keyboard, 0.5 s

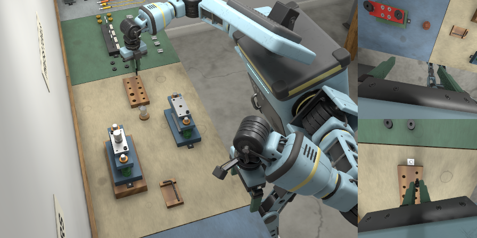R -238 1089 1384, -1 100 0, 84 1 55, 12. L 138 856 568, 0 100 0, -30 0 95, 110. Base. Camera 2060, -3 72 70, 100 4 0

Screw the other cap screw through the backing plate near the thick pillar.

R> d45 r51 s63 q36 x12
